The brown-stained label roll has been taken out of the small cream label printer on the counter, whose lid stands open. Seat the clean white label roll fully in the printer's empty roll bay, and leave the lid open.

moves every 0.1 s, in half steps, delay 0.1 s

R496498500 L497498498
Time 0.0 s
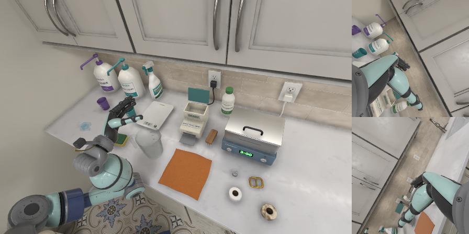C547 R501611238478493597597511522096t515488623i521606624m504606625r487607622e463680147 L451592348589485544544495410096t515512623i521394624m504394625r487393622e420680315

R496494500 L496492500
R497482498e502484508 L496482500e496494495
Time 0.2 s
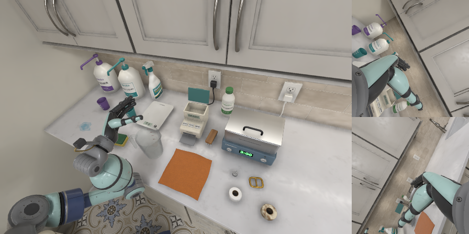C547 R501610238478493597597511522096t515488623i521606624m504606625r487607622e463680147 L451592348589485544544495410096t515512623i521394624m504394625r487393622e420680315

R497468498e500468507 L496468500e492480493
R496452500e501456505 L496452500e494466494
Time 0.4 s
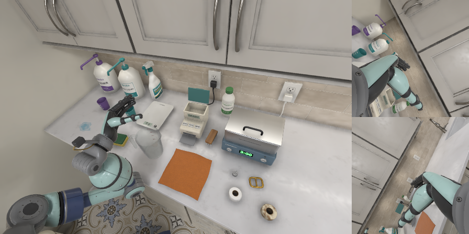C547 R502607238478493597597511522096t515488623i521606624m504606625r487607622e463676147 L451589348589485544544495410096t515512623i521394624m504394625r487393622e421676315

R496446500e507450509 L496444500e500458496
R497448498e507452509 L497446498e500458496
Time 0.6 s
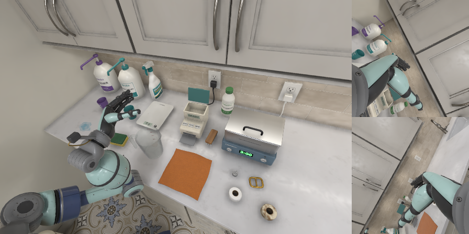C547 R501602238478493597597511522096t515488623i521606624m504606625r487607622e463674147 L451584348589485544544495410096t515512623i521394624m504394625r487393622e421673315

R498452499e503456507 L497452498e498464496
R497458501e501458505 L497458498e494470494
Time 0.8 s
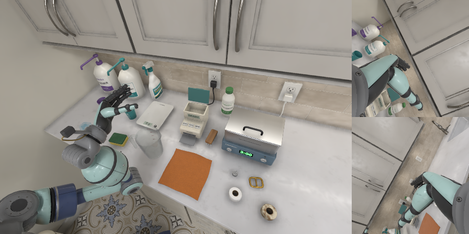C547 R501597238478493597597511522096t515488623i521606624m504606625r487607622e463668147 L451579348589485544544495410096t515512623i521394624m504394625r487393622e422667316

R496458500e500460507 L496458500e494470494
R494458499e500460507 L496458500e494472494
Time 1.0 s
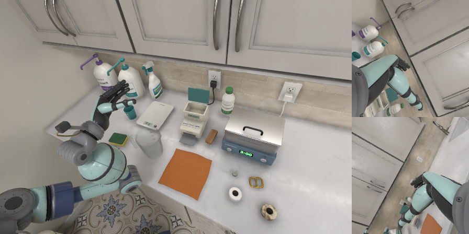C547 R502592238478493597597511522096t515488623i521606624m504606625r487607622e464663147 L451574348589485544544495410096t515512623i521394624m504394625r487393622e422662316

R496458500e500460507 L496458500e494470494
R497460498e500462507 L496460500e492472493
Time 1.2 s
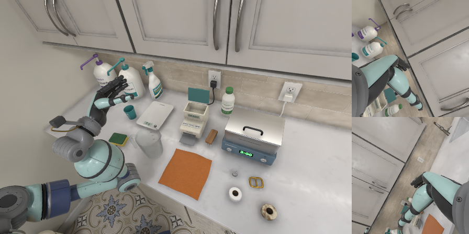C547 R501586238478493597597511522096t515488623i521606624m504606625r487607622e464657147 L451569348589485544544495410096t515512623i521394624m504394625r487393622e422656316

R498468499e496466507 L497466498e488480493
R496480500e494480506 L497480498e486494492
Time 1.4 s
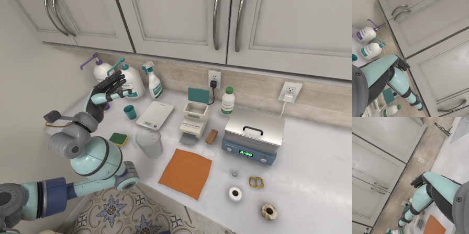C547 R502583238478493597597511522096t515488623i521606624m504606625r487607622e463653147 L451565348589485544544495410096t515512623i521394624m504394625r487393622e421652315

R496494500
hold
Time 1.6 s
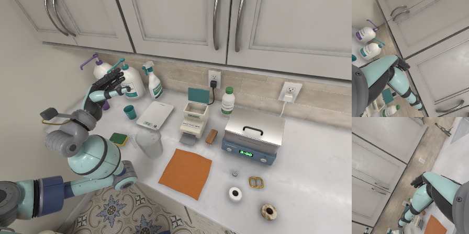C547 R501582238478493597597511522096t515488623i521606624m504606625r487607622e462652146 L451564348589485544544495410096t515512623i521394624m504394625r487393622e420652315

hold
hold
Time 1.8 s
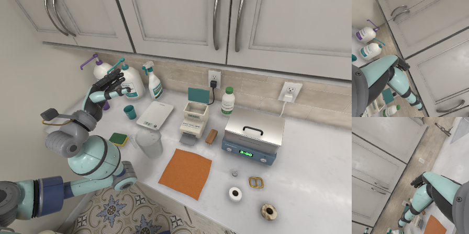C547 R501583238478493597597511522096t515488623i521606624m504606625r487607622e462652147 L451565348589485544544495410096t515512623i521394624m504394625r487393622e420652315

hold
Lm500501500
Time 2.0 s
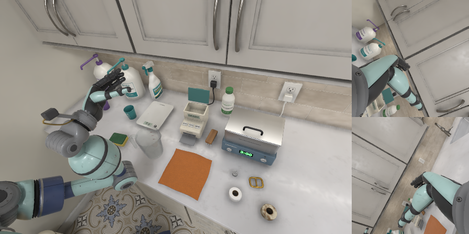C547 R502583238478493597597511522096t515488623i521606624m504606625r487607622e462652147 L451564348589485544544495410096t515512623i521394624m504394625r487393622e420652315

Li498500500m500515500r500508501
Li496500500m500547485r500538496
Li495500500m501554465r502562471
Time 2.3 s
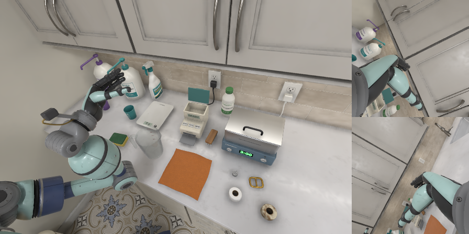C547 R501582238478493597597511522096t515488623i521606624m504606625r487607622e462652147 L451564348589485544544495410096t515512623i520394624m504405625r487399622e420652315

Lm502540454r502552451
Li498500500m502516466r503524452
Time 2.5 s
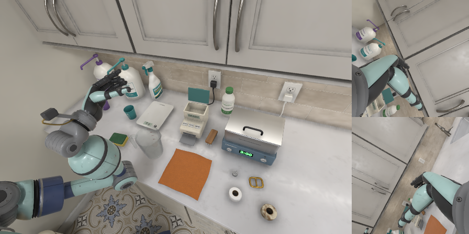C547 R501582238478493597597511522096t515488623i521606624m504606625r487607622e462652147 L451564348589485544544495410076t515512623i517395624m505447600r488448604e420652315

hold
Lm501501495
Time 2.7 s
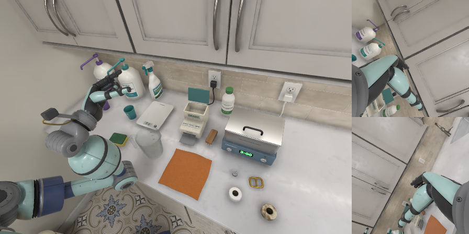C547 R502582238478493597597511522096t515488623i521606624m504606625r487607622e462652147 L451564348589485544544495410072t515512623i516395624m506456577r490460571e420652315

hold
L497498498502500501500t500497501i500503501r500500499
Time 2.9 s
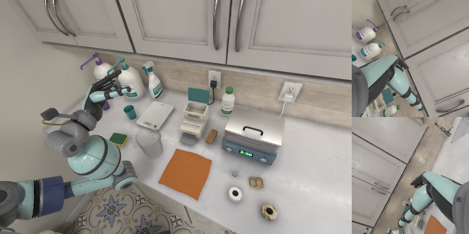C547 R501582238478493597597511522096t515488623i521606624m504606625r487607622e462652147 L451564348589485544544495410072t515512623i515395624m506456575r490459567e420652315

L500502496505498503500t500495501i500504501
L508506491509496508500t500496501i500504501
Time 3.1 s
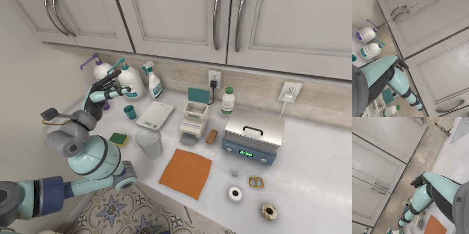C547 R501582238478493597597511522096t515488623i521606624m504606625r487607622e462652147 L451565348589485544544497410070t515511623i515396624m507456575r490459566e420653315

L515510486513496513500t500496501i500505501
L521516480518494517500
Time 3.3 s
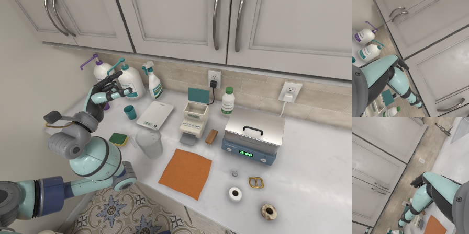C547 R501582238478493597597511522096t515488623i521606624m504606625r487607622e462652147 L453566347588487545546502411065t515508624i515399625m507456575r490459566e418655316

L526524476523492521500t500489502i500511502m500500498r500500499
L528528473525492524500t500499500i500501500m500500499r500501500e456532511
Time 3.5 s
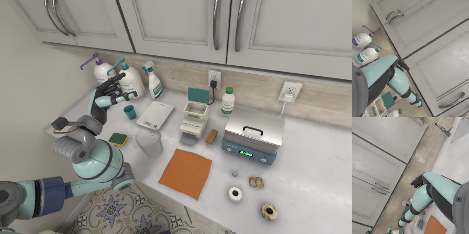C547 R501582238478493597597511522096t515488623i521606624m504606625r487607622e462652147 L456568345588490547548512413061t515506625i515402626m507456575r490459566e414658316

L528530473527492525500t500499499i500499499
L527530474527494525500t500492501i500509501m500500499r500500499
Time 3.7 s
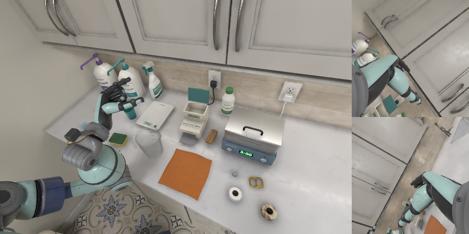C547 R502582238478493597597511522096t515488623i521606624m504606625r487607622e462652147 L458571342587492548548522415054t515501626i515407627m507456574r490460566e412659317

L527532474526494527500t500502499i500499499m500500501r500499500
L525532473526494527500t500502499
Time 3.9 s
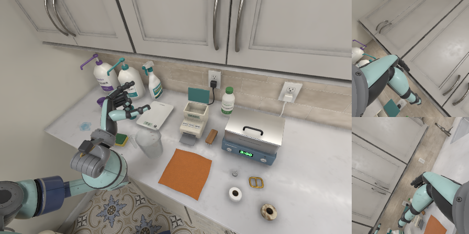C547 R501582238478493597597511522096t515488623i521606624m504606625r487607622e462652147 L462575340587496550548535420054t515501625i515407626m507456574r490460566e407662318

L525532473524496526500r500500501e469510516
L524534475524498526500e470506519
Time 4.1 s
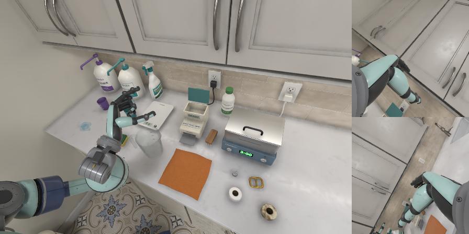C547 R501582238478493597597511522096t515488623i521606624m504606625r487607622e462652147 L466580336585501552545550426057t515502624i515405625m507456574r490459566e402664321

L524536475526498527500e474506517
L524536475526498527500e478504513
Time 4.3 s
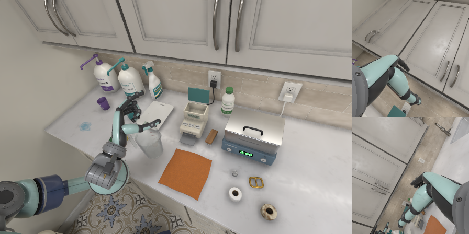C547 R502582238478493597597511522096t515488623i521606624m504606625r487607622e462652147 L468583334585504553541559430058t515503624i515404625m507456575r490460566e400665322

L524536475523498528500e481500512
L524534475523498528500
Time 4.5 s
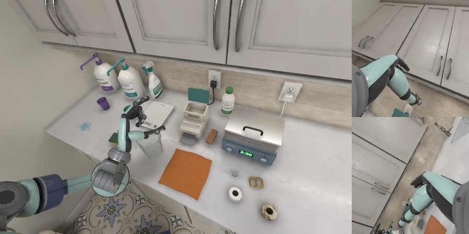C547 R501582238478493597597511522096t515488623i521606624m504606625r487607622e462652147 L471588332583507555535569437058t515503624i515403625m507456575r490460566e397666323

L524536475525500529500
L523538477524500531500
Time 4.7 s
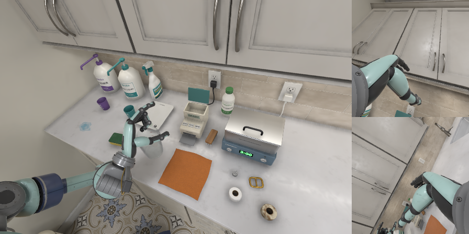C547 R502582238478493597597511522096t515488623i521606624m504606625r487607622e462652147 L474592329582511557528578444058t515503624i515403625m507456575r490460566e394665325

L523538477522500529500
L523538477522502529500
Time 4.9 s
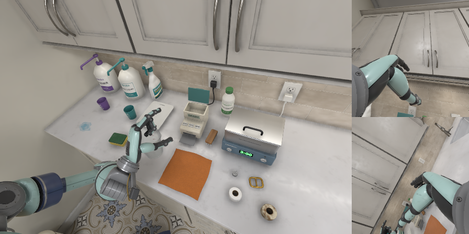C547 R501582238478493597597511522096t515488623i521606624m504606625r487607622e462652147 L477596327580515558519586452058t515503624i515403625m507456575r490460566e392665326

L523538477522502529500e495490516
L524538475522504529500e501488514
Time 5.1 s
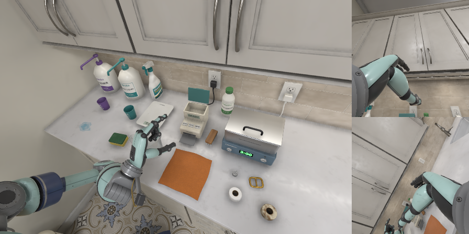C547 R501582238478493597597511522096t515488623i521606624m504606625r487607622e462652147 L480601324578519559509591459058t515503624i515403625m507456575r490460566e391665327

L524538475522504529500e503490511
L523540477520504528500e507490509
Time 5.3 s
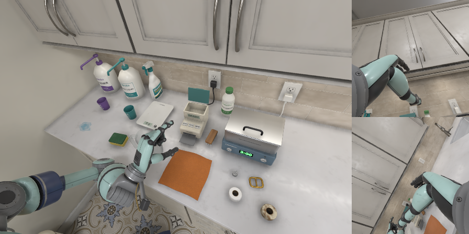C547 R501582238478493597597511522096t515488623i521606624m504606625r487607622e462652147 L483606322576523560498594467058t515503624i515403625m507456575r490460566e390664329

L523540477519506530500
L523540477521506531500
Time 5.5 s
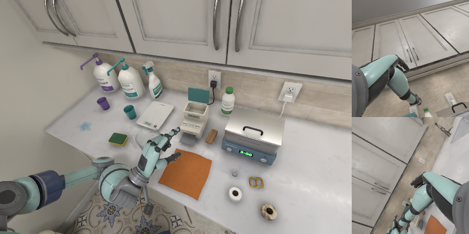C547 R501582238478493597597511522096t515488623i521606624m504606625r487607622e462652147 L486610320574526562487596475058t515503624i515403625m507456575r490460566e389663330

L523538477519506530500
L525540478518508532500
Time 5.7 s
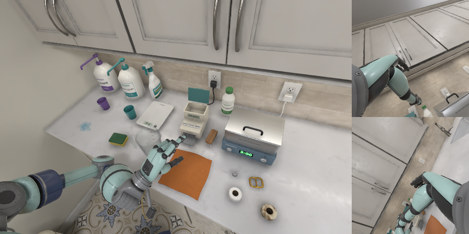C547 R501582238478493597597511522096t515488623i521606624m504606625r487607622e462652147 L489616317572531563472595485058t515503624i515403625m507456575r490460566e389662332

L525540478518508532500
L525540478519508530500
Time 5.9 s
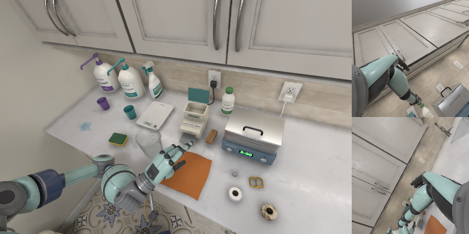C547 R501582238478493597597511522096t515488623i521606624m504606625r487607622e462652147 L492621314569535563460591493058t515503624i515403625m507456575r490460566e390661332

L525540478519510530500
L525540478516510531500e524480507
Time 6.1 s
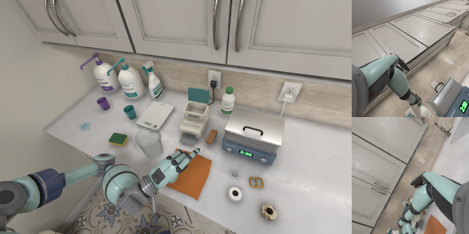C547 R501582238478493597597511522096t515488623i521606624m504606625r487607622e462652147 L495626312567538564450587501058t515503624i515403625m507456575r490460566e391660333

L525540478515510533500
L525540478515512533500
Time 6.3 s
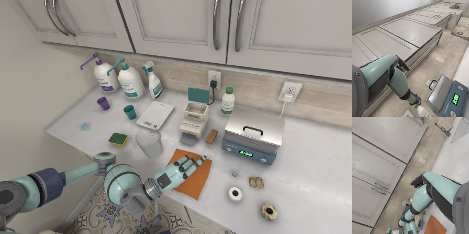C547 R501582238478493597597511522096t515488623i521606624m504606625r487607622e462652147 L498631310564542564440580508058t515503624i515403625m507456575r490460566e393658334

L527542479515514533500
L527540479515514530500
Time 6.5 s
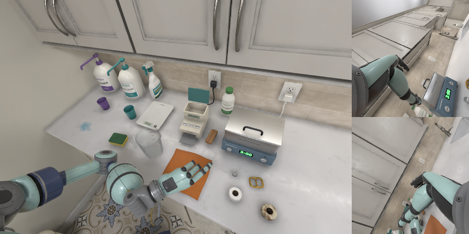C547 R501582238478493597597511522096t515488623i521606624m504606625r487607622e462652147 L501636307562546564431571516058t515503624i515403625m507456575r490460566e395656334

L527540479515514530500
L528540477514514532500
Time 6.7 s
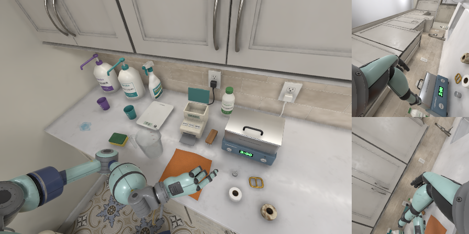C547 R501582238478493597597511522096t515488623i521606624m504606625r487607622e462652147 L504640306560548564426564522058t515503624i515403625m507456575r490460566e397655334

L529540478514514532500
L530540481512516531500
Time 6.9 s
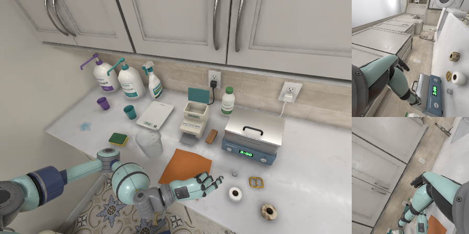C547 R501582238478493597597511522096t515488623i521606624m504606625r487607622e462652147 L507644304557552564420553529058t515503624i515403625m507456575r490460566e400654334

L530540481511516532500
L530540481511516532500
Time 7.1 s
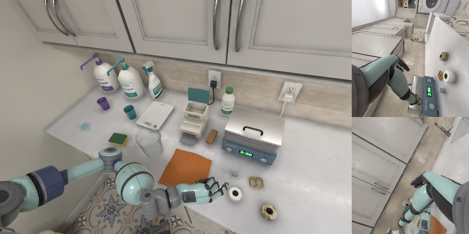C547 R502582238478493597597511522096t515488623i521606624m504606625r487607622e462652147 L512650301554556563416538537058t515503624i515403625m507456575r490460566e405650333

L532540482510518529500e544470489
L535538481510520529500
